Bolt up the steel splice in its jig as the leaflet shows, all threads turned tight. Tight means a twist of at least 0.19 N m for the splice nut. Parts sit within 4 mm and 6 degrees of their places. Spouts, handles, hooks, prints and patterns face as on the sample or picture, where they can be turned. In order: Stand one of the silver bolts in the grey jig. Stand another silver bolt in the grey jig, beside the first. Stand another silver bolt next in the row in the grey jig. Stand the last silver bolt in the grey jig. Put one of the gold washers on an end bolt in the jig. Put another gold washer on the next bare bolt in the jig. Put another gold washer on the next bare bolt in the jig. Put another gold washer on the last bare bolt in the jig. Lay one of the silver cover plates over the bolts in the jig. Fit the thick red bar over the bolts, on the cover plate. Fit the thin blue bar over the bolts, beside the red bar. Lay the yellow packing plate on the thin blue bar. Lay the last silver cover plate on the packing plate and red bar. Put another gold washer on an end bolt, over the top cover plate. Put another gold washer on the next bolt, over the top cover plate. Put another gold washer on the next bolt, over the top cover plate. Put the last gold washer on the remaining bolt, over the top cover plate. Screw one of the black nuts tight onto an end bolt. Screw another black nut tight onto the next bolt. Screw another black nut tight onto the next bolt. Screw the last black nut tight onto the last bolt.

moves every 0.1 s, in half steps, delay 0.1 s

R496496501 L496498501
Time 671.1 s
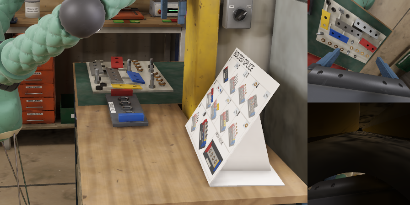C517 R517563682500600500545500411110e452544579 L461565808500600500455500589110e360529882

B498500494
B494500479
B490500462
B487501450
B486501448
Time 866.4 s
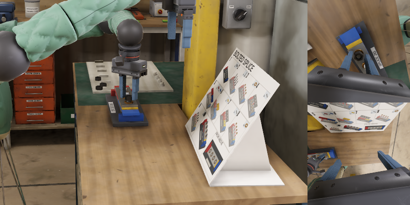C517 R517563585500600500528500404110e411564544 L482625656500600499411500545036e455578780

L498496502500390500500
L498496502500388500500
L498496502500388500500e494474486
L498498502500388498500
L498496500500388500500
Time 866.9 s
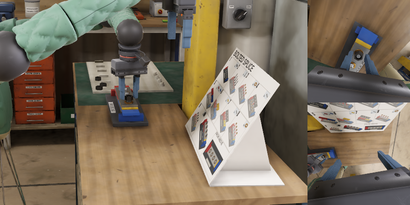C517 R517563584500600500528500404110e411564544 L482625656500600500414500449036e454571780

L498496500500390500500
L498496502500390500500
L496496502500388498500
L496496502500390500500
L498496502500390500500
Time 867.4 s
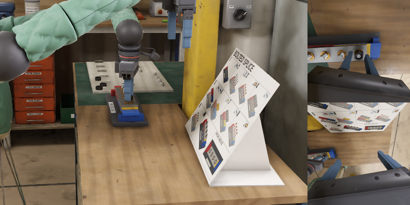C517 R517563584500600500528500404110e411564544 L482624656501600500498500400036e451561779

L498498502500392500500
L498496500500390498500
L496496500500388500500
L496496502500412500500
L498496502500456500500
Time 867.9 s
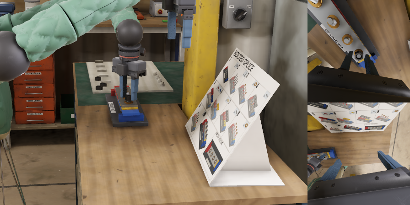C517 R517563584500600500528500404110e411563544 L482625656500600501582500443036e447551777

L498498502
hold
L498496502500500500464
hold
hold
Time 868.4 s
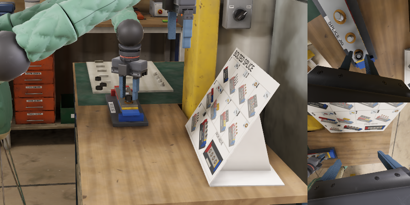C517 R517563585500600500528500404110e412563544 L482625656500600501588500453036e446548776

hold
hold
hold
L496498502500526498500
L496498502500568500500
L496498502500598500500
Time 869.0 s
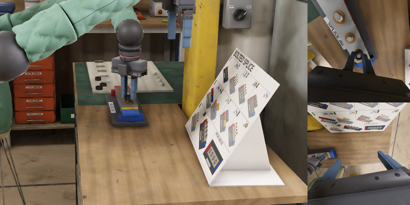C517 R517563584500600500528500404110e411563544 L482624656501600501585500447023e446549777

L498498502500608500500
L496498500500608500500
L496498500500610500500
L496498500498610500500
L496498500498610502500
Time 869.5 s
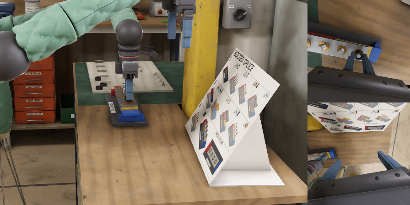C517 R517563585500600500528500404110e411563544 L482625656501600501506501400023e450559779

L496498500500610502500
L496498500500612500500
L496498500498610500500
L496498500498612502500
L496498500500610502500
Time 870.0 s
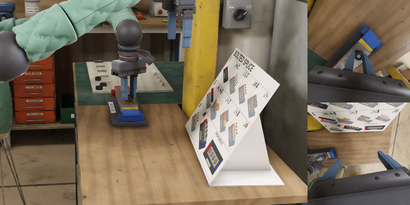C517 R517563584500600500528500404110e411564544 L482625656501600500419501442023e453569780

L496498500500612500500
L496498500500610502500
L496498500500612502500
L496498500500610502500
L496498502500612502500
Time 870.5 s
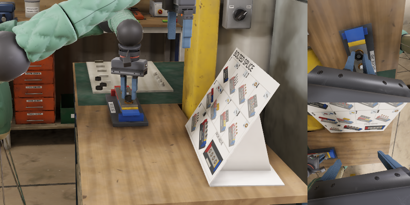C517 R517563584500600500528500404110e411564544 L482625656500600500407500537023e455577780

L496498502500610500500
L496498502500610500500
L496498500500612502500
L496498500500610502500
L496498502500612500500
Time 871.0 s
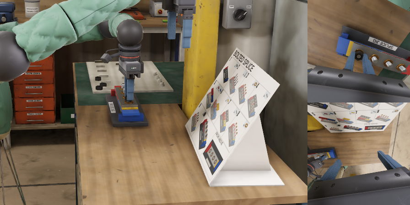C517 R517563584500600500528500404110e411564544 L482625656500600500482500598023e456583780

L496498502500610500500
L496498502502610500500
L496498502502612500500
L496498502500588500500
L496498502500544500500
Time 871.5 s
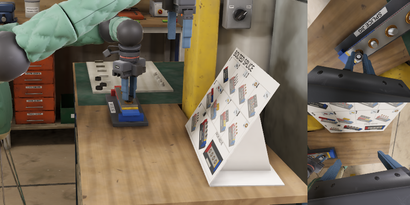C517 R517563584500600500528500404110e411564544 L482625656500600500574500568023e457587779

hold
hold
L496498502500500500513
hold
hold
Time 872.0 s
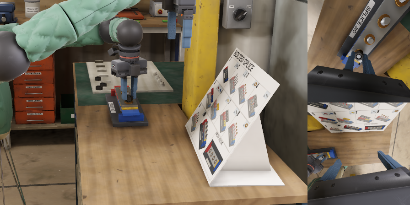C517 R517563584500600500528500404110e411564544 L482625656500600500586500552029e457588779

hold
L498496500500490500500
L498496500500454500500
L498496502500416500500
L498496502500394500500
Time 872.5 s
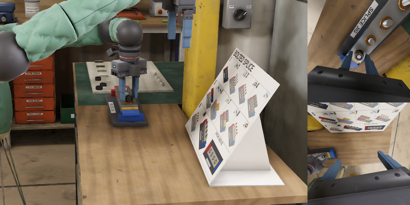C517 R517563584500600500528500404110e411564544 L482625656500600500578500563036e457587779

L498496502500390500500
L496498502500390500500
L496496502500388500500
L498496500500390500500
L498496500498390500500
